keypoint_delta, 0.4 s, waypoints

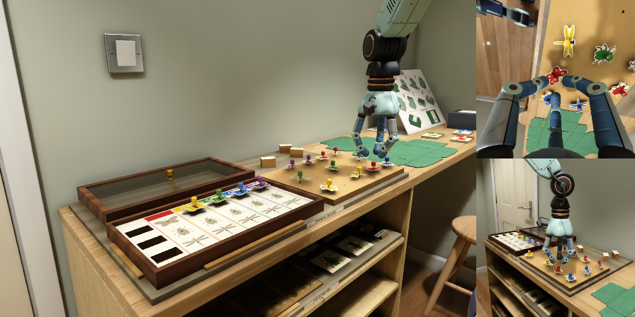R 338 207 793, 0 100 -1, -41 1 91, 26, tips 0 -21 147, 18 10 147, -18 10 147. Base. Camera 291, -1 27 96, 100 3 0

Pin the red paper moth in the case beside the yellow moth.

R500527499502499497499499506t500500500i500500500m499500500
